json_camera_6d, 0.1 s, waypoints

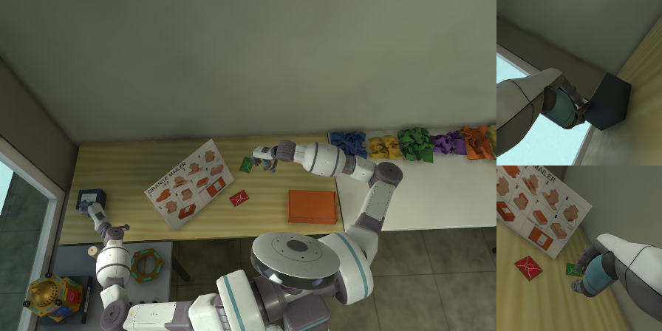R 66 -1 1788, 1 49 87, -78 -54 31, 24, tips 22 36 153, 30 81 155, 6 80 155. L -820 227 1809, -77 0 64, 23 93 28, 10, tips 21 -42 153, 30 -71 155, 6 -74 155. Base. Camera 2578, -1 -47 -88
{"right": {"position": [0.066, -0.001, 1.788], "rotation": [-0.621, 0.686, -0.379, -0.784, -0.536, 0.314], "gripper": 0.024, "thumb": [0.022, 0.036, 0.153], "index": [0.030, 0.081, 0.155], "middle": [0.006, 0.080, 0.155]}, "left": {"position": [-0.820, 0.227, 1.809], "rotation": [0.598, -0.356, 0.718, 0.226, 0.934, 0.276], "gripper": 0.010, "thumb": [0.021, -0.042, 0.153], "index": [0.030, -0.071, 0.155], "middle": [0.006, -0.074, 0.155]}, "base": [0.000, 0.000, 0.000]}

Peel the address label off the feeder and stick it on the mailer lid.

{"right": {"position": [0.066, 0.000, 1.788], "rotation": [-0.626, 0.684, -0.373, -0.779, -0.541, 0.317], "gripper": 0.024, "thumb": [0.022, 0.036, 0.153], "index": [0.030, 0.081, 0.155], "middle": [0.006, 0.080, 0.155]}, "left": {"position": [-0.819, 0.227, 1.806], "rotation": [0.595, -0.366, 0.715, 0.221, 0.930, 0.292], "gripper": 0.001, "thumb": [0.021, -0.047, 0.153], "index": [0.030, -0.064, 0.155], "middle": [0.006, -0.069, 0.154]}, "base": [0.000, 0.000, 0.000]}
